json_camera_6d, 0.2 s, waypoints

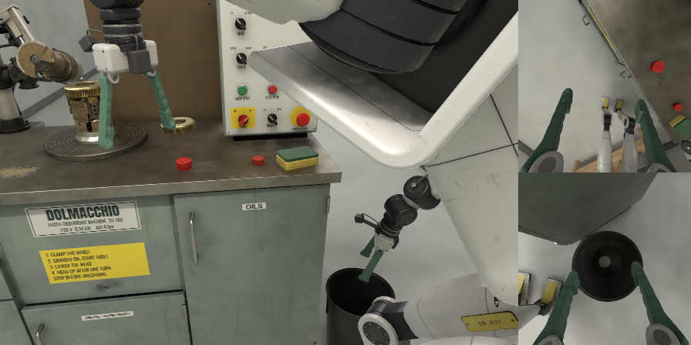R 359 313 1196, -27 80 54, 28 -47 84, 105. L -228 -77 672, 1 90 44, 61 -35 71, 124. Camera 1205, -1 -90 -44
{"right": {"position": [0.359, 0.313, 1.196], "rotation": [-0.921, -0.376, 0.103, 0.284, -0.466, 0.838], "gripper": 0.105}, "left": {"position": [-0.228, -0.077, 0.672], "rotation": [-0.790, -0.264, 0.553, 0.613, -0.351, 0.708], "gripper": 0.124}}

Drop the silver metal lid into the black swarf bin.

{"done": true}
